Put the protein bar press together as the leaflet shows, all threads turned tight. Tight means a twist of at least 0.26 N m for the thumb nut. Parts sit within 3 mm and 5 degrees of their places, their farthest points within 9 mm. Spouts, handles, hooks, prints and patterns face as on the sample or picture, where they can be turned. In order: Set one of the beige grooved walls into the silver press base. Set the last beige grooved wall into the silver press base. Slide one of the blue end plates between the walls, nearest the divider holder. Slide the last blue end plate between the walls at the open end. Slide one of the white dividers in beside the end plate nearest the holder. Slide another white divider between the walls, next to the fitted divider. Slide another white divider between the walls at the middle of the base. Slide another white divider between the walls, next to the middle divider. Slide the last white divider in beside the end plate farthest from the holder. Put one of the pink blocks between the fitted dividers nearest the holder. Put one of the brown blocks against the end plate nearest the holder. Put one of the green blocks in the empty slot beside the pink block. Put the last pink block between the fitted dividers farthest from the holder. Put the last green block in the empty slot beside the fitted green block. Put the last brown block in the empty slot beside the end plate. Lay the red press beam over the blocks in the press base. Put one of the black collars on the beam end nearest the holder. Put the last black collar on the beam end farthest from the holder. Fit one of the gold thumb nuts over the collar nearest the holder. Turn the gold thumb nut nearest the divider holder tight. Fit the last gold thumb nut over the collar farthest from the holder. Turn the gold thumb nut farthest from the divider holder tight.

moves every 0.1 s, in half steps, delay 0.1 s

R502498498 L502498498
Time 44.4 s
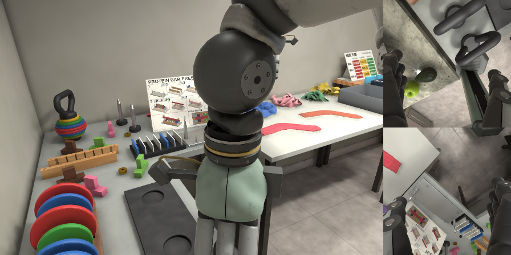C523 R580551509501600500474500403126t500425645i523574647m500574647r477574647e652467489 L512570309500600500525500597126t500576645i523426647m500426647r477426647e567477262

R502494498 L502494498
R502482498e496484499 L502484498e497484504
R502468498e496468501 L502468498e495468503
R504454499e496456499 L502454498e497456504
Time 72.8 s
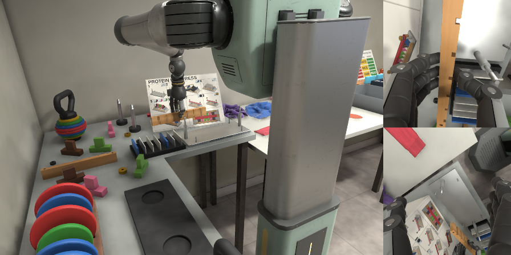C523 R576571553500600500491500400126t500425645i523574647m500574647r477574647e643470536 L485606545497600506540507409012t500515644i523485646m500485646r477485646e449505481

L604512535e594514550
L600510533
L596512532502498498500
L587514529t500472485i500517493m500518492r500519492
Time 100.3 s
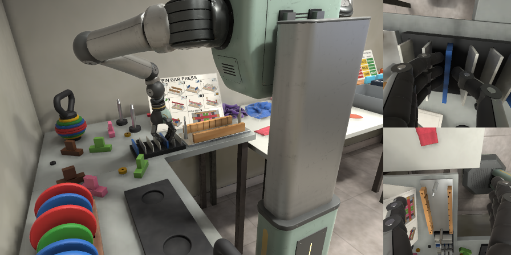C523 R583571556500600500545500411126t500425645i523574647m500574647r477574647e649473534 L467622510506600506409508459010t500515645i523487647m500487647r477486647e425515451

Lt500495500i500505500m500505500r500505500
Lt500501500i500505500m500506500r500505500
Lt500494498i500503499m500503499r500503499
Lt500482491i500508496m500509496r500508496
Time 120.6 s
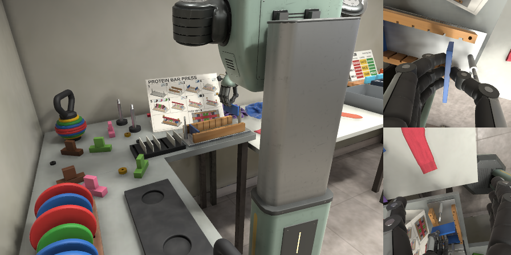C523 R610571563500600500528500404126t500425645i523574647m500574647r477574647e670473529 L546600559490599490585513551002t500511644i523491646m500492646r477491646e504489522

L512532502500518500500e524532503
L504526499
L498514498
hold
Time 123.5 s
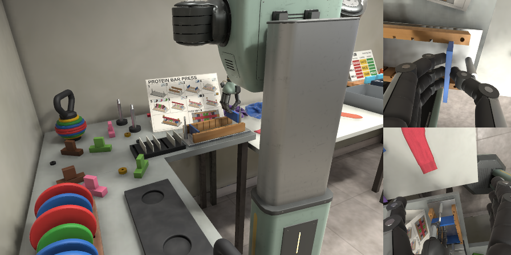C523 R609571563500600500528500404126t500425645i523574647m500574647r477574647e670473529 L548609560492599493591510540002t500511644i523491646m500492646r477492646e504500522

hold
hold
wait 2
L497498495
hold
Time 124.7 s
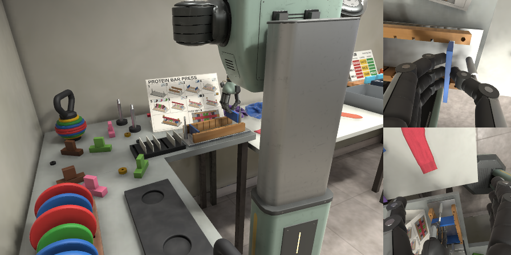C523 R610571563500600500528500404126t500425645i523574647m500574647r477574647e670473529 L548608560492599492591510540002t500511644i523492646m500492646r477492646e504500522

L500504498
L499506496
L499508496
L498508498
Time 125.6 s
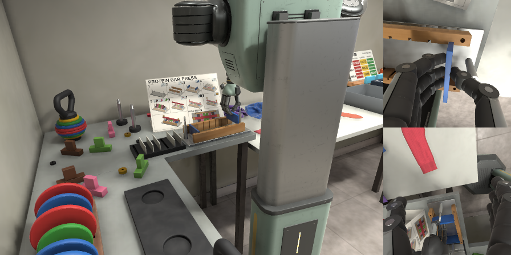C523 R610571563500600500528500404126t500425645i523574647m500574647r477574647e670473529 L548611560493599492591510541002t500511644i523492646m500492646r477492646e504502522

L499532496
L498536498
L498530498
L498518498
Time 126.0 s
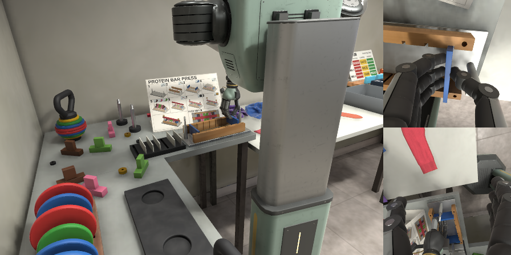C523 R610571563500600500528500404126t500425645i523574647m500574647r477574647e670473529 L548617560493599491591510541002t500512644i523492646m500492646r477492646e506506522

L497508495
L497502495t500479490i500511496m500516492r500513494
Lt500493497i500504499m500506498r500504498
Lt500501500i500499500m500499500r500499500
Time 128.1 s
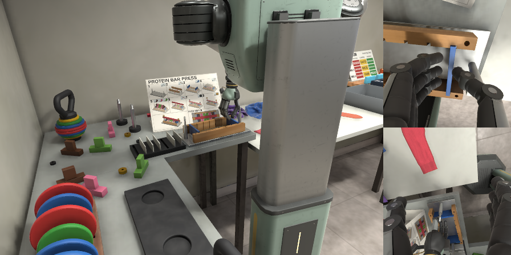C523 R610571563500600500528500404126t500425645i523574647m500574647r477574647e670473529 L546615558493599492591510541014t500517644i523485646m500485646r477485646e502504522

L421452446t500497499i500502500m500502499r500502499
L414458439t500493498i500503500m500504499r500504499
L412462439502500500500t500491497i500504499m500505498
L412466439t500503502i500499501m500498501r500498501
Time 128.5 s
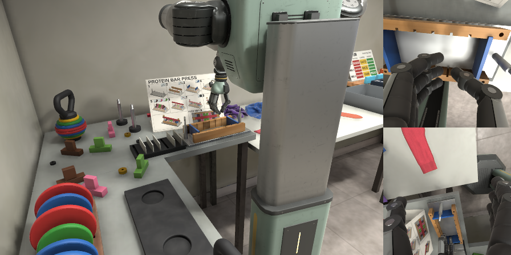C523 R609571563500600500528500404126t500425645i523574647m500574647r477574647e670473529 L530604548494600494591508541009t500514643i523486646m500487646r477487646e480495519

L414470439500500500500
L412472441500500500500
L410476440t500503501
L408484440502500500500e418480440
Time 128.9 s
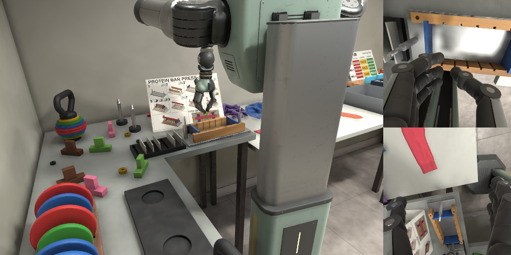C523 R610571563500600500528500404126t500425645i523574647m500574647r477574647e670473529 L512597535494600495591507541011t500515645i523486647m500486647r477486646e459489509

L407496442e419488434
L413520447502500498500e429508435
L418544454
L434560468e452550455
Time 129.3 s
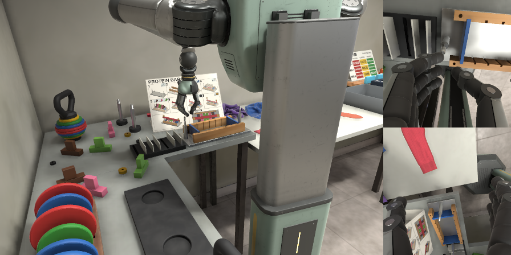C523 R609571562500600500528500404126t500425645i523574647m500574647r477574647e670473529 L492597523495600497591506541012t500516645i523486647m500486647r477486647e441487494

L451568479502500500500e463562464
L471556488e481548481
L489534494
L499516496
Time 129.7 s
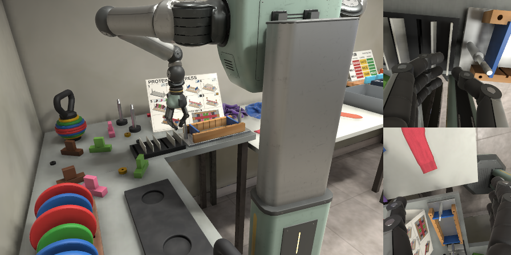C523 R609571563500600500528500404126t500425645i523574647m500574647r477574647e670473529 L481610518495600498591505541013t500516645i523486647m500486647r477486647e433498486

hold
hold
hold
hold
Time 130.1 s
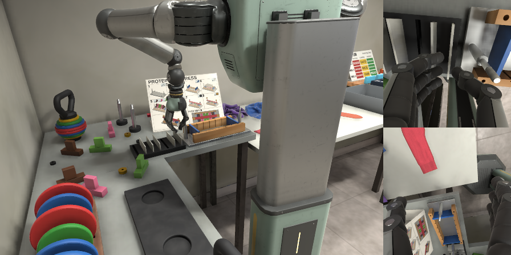C523 R609571563500600500528500404126t500425645i523574647m500574647r477574647e670473529 L481612518495600498591506541013t500516645i523486647m500486647r477486647e433499486

L500500498
L502500498
L502500500
hold
hold
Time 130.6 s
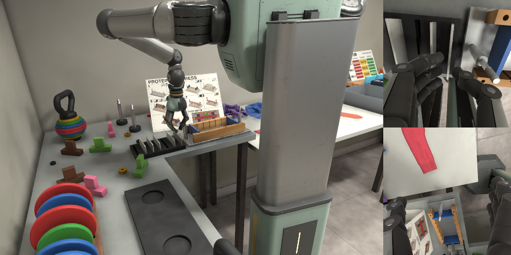C523 R609571563500600500528500404126t500425645i523574647m500574647r477574647e670473529 L481613518495600498591506541013t500516645i523486647m500486647r477486647e433499486

hold
L500510500
L500520502
L500526502
L500530502
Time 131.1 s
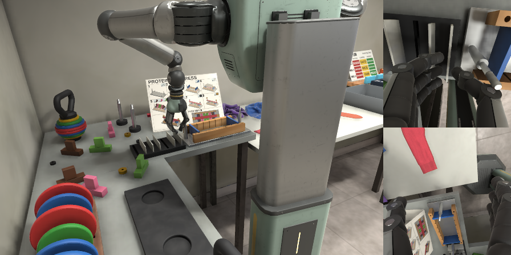C523 R609571563500600500528500404126t500425645i523574647m500574647r477574647e670473529 L481615518495600498591506541013t500516645i523486647m500486647r477486647e434501487

L498528500
L498522498
L501512496
hold
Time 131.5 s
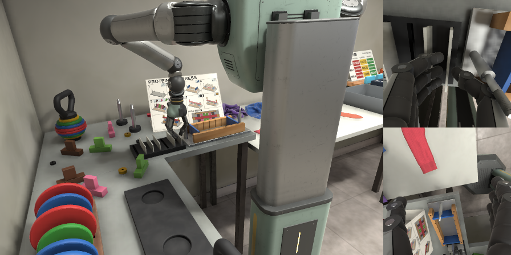C523 R609571563500600500528500404126t500425645i523574647m500574647r477574647e670473529 L481621519495600498591506541013t500516645i523486647m500486647r477486647e435504488

hold
Lt500498500i500502500m500502500r500502500
Lt500495500i500505500m500505500r500505500
Lt500495500i500505500m500505500
Lt500495500i500506500m500505500r500505500
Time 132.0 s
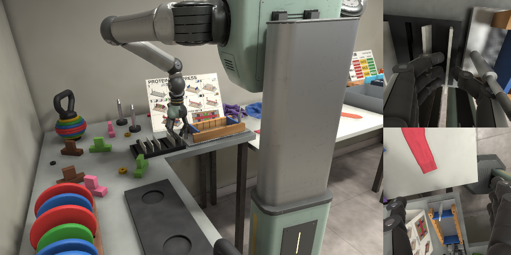C523 R609571563500600500528500404126t500425645i523574647m500574647r477574647e670473529 L481622519495600498591506541009t500515645i523487647m500487647r477487647e435505488

Lt500495500i500506500m500506500r500505500
Lt500495500i500505500m500506500r500505500
Lt500494497i500503498m500503498r500503498
Lt500482490i500509495m500508495r500508495
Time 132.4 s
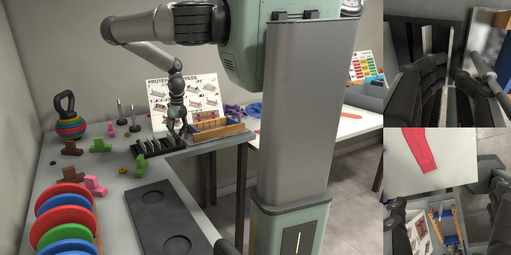C523 R609571563500600500528500404126t500425645i523574647m500574647r477574647e670473529 L481621519495600498591506541001t500511646i523492648m500492647r477492647e435505488

Lt500472482i500515492m500514492r500514493
Lt500470480i500517491m500516492r500516492
Lm500517492
hold
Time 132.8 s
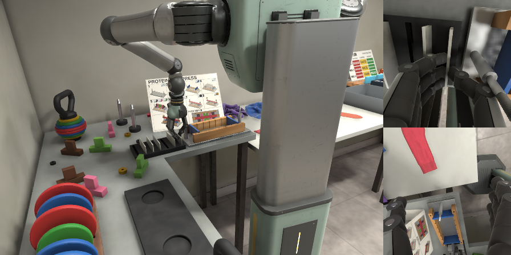C523 R609571563500600500528500404126t500425645i523574647m500574647r477574647e670473529 L481622519495600498591506541000t500508644i523493646m500493646r477493646e435505488

Li500517491
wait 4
L500496500
hold
L500498498
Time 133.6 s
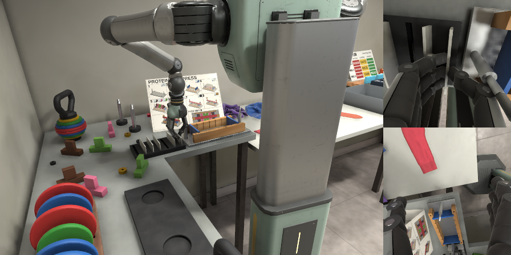C523 R609571563500600500528500404126t500425645i523574647m500574647r477574647e670473529 L481621519495600498591506541000t500508644i523493646m500493646r477493646e435505488

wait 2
L500486498
L500470498
L502444498500502500500
L504422499500502502500
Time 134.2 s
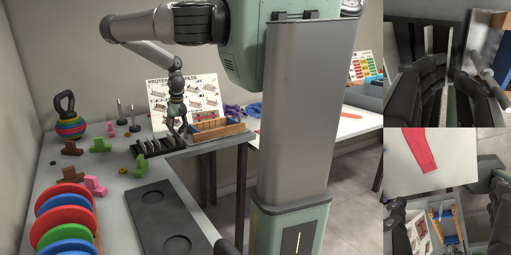C523 R609571563500600500528500404126t500425645i523574647m500574647r477574647e670473529 L481618519495600498591506541000t500508644i523493646m500493646r477493646e434503488

L508406501497500504500e506442503
L517400507497500506500e514436512
L532400515497500506500e529438524
L547414521497500506500e547436539
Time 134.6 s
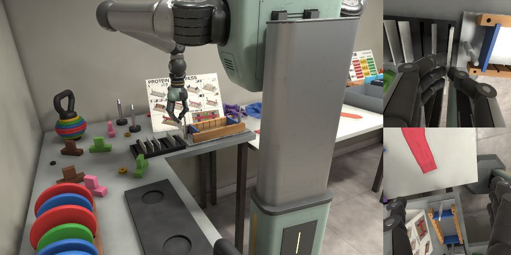C523 R609571562500600500528500404126t500425645i523574647m500574647r477574647e670473529 L483599520493600497591508541000t500508644i523493646m500493646r477493646e435491487

L566450532497500506500e570446561
L583490540497498504500e590480578
L585530543497498504500e592516580
L573556537497498504500
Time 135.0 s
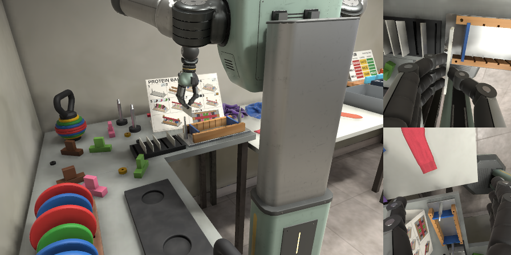C523 R609571562500600500528500404126t500425645i523574647m500574647r477574647e670473529 L496588527489599495590512541000t500508644i523493646m500493646r477493646e448481499

L555570528497500504500
L538570518499500504500
L519554507
L506534501
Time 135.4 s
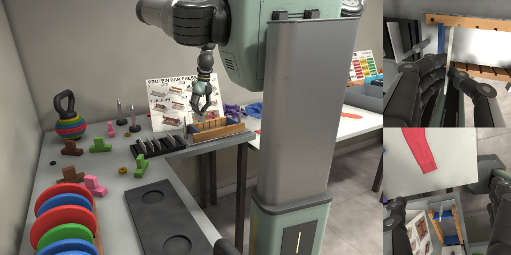C523 R610571563500600500528500404126t500425645i523574647m500574647r477574647e670473529 L509602534485599493590516541000t500508644i523493646m500493646r477493646e464490512

L498516498
hold
hold
hold
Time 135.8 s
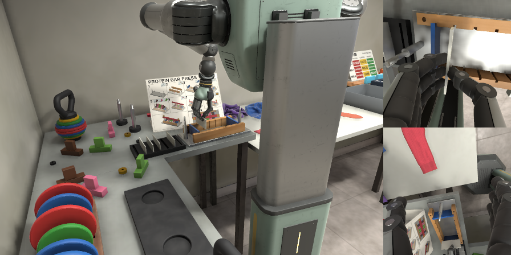C523 R609571563500600500528500404126t500425645i523574647m500574647r477574647e670473529 L510607535485599493590516542000t500508644i523493646m500493646r477493646e466494513

hold
hold
hold
L497498495
Lt500472482r500516492
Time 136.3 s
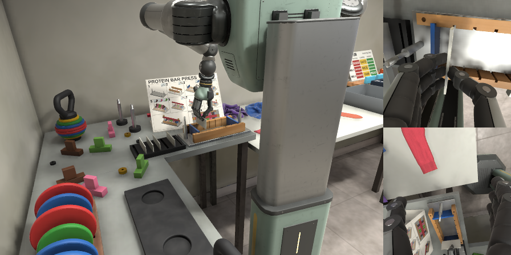C523 R610571563500600500528500404126t500425645i523574647m500574647r477574647e670473529 L510607535485599494590516541000t500508644i523493646m500493646r477493646e466494513

L498498498
hold
hold
L498502498500500498500
L496504499503500496500
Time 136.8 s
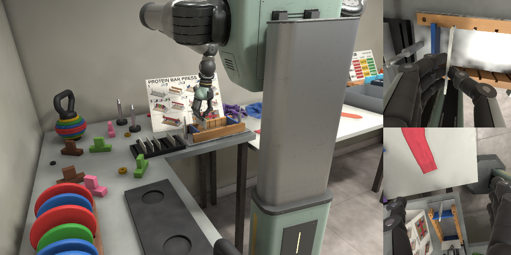C523 R610571563500600500528500404126t500425645i523574647m500574647r477574647e670473529 L510607535485599494590516541000t500508644i523493646m500493646r477493646e465494513

L496506499503500494500
L496506499503500494500
L496508497
L498508498
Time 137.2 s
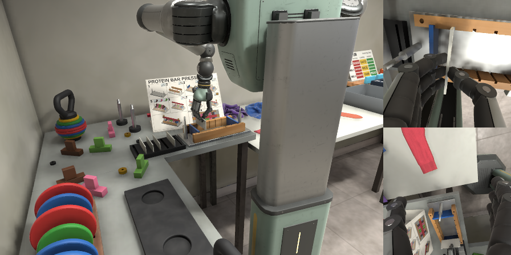C523 R609571563500600500528500404126t500425645i523574647m500574647r477574647e670473529 L509608535489599495590512542000t500508644i523493646m500493646r477493646e463495512

L500508498
L500508498
hold
L498502498
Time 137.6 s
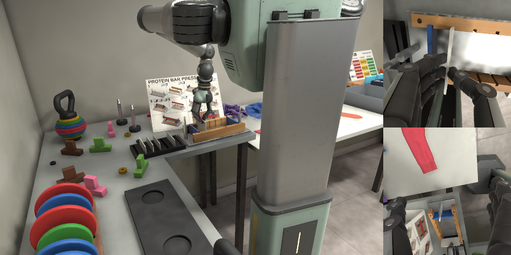C523 R610571563500600500528500404126t500425645i523574647m500574647r477574647e670473529 L510610535489599495590512542000t500508644i523493646m500493646r477493646e463496512

hold
hold
L498508498
L499520496
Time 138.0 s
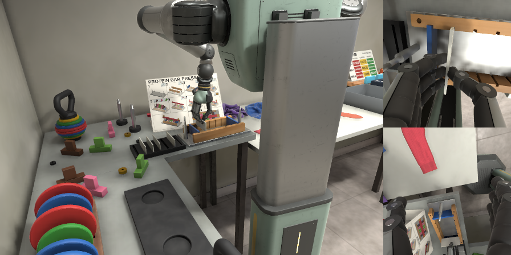C523 R610571563500600500528500404126t500425645i523574647m500574647r477574647e670473529 L510611535489599495590512542000t500508644i523493646m500493646r477493646e463497512

L499532496502500500500
L498538498
L498532498
L498520498
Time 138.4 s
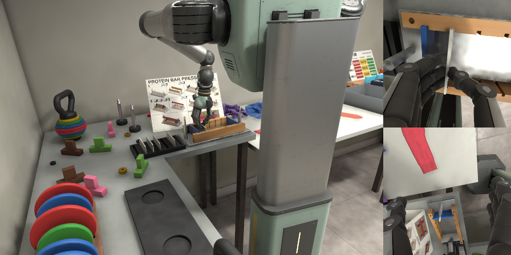C523 R610571563500600500528500404126t500425645i523574647m500574647r477574647e670473529 L510618535489599496590512542000t500508644i523493646m500493646r477493646e464501513

hold
Lt500478488i500513494m500513494r500512495
Lt500492496i500505498m500505498r500504498
L498500498t500501500i500499500m500499500r500499500
hold
Li500499500m500499500
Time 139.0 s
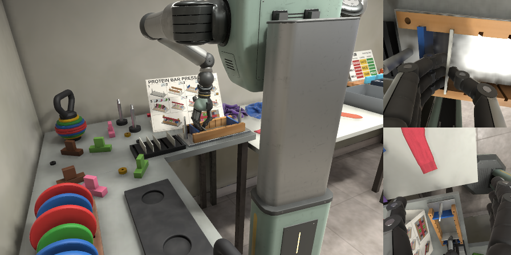C523 R610571563500600500528500404126t500425645i523574647m500574647r477574647e670473529 L510620535489599496590512542001t500510644i523492647m500491646r477491646e465503513

Lt500501500r500499500
Lt500503500i500497500m500497500r500497500
Lt500504500i500496500m500496500r500495500
Lt500504500r500497500
Li500497500m500497500r500498500
Li500498500r500499500
